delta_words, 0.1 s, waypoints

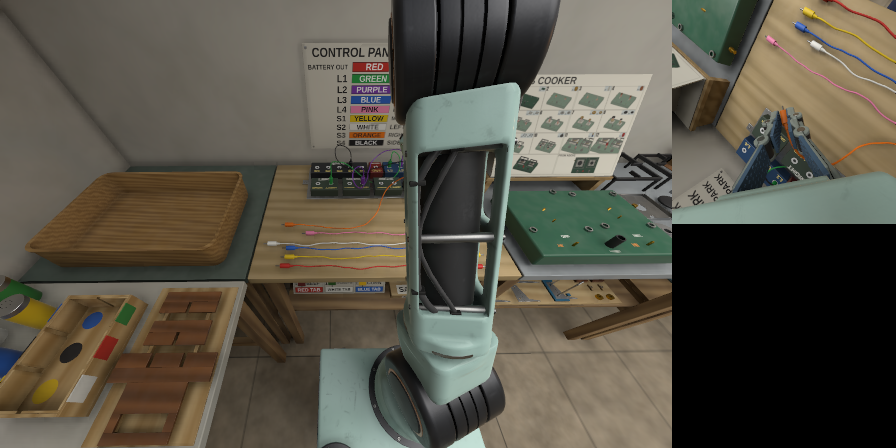R 279 427 539, 43 90 6, -58 32 -75, 12. Base. Camera 565, 0 76 65, 100 0 0

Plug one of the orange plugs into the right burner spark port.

R left 40 up 30 away 30 tipaway 10 cw 10 tipleft 10 close 12 B500500500
